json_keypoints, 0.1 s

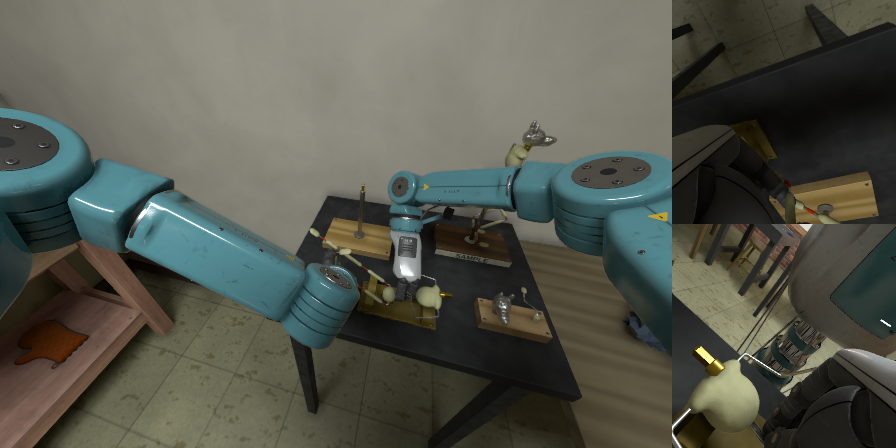R 458 -191 912, -5 -4 -100, -94 34 3, 0, tips 15 45 124, 21 54 126, 4 52 125. L 483 -45 1006, 99 -8 -14, 15 35 93, 9, tips 18 -29 124, 15 -62 125, 6 -44 64. Base. Head -6 40. Camera 150 -8 1377, 76 -8 -64, -10 -99 0
{"right": {"points": [463.7, -186.3, 1031.6, 467.7, -194.0, 911.5, 448.9, -187.2, 912.2], "thumb": [14.6, 45.4, 123.7], "index": [21.4, 53.7, 125.6], "middle": [4.1, 52.4, 124.8]}, "left": {"points": [364.4, -35.4, 1022.1, 485.2, -39.9, 1019.3, 480.7, -49.9, 992.5], "thumb": [18.5, -29.2, 123.9], "index": [15.3, -62.3, 125.0], "middle": [6.2, -44.1, 63.7]}, "base": [0.0, 0.0, 0.000], "head": [-0.105, 0.697]}

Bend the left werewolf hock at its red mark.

{"right": {"points": [463.6, -187.0, 1025.8, 467.2, -194.7, 905.7, 448.4, -188.0, 906.4], "thumb": [16.0, 50.2, 122.2], "index": [20.7, 48.1, 123.6], "middle": [4.3, 50.9, 124.8]}, "left": {"points": [362.7, -43.0, 1014.0, 483.0, -48.2, 1012.3, 480.9, -52.0, 992.8], "thumb": [13.9, -39.2, 121.5], "index": [17.0, -55.2, 122.8], "middle": [6.1, -44.5, 63.2]}, "head": [-0.102, 0.696]}
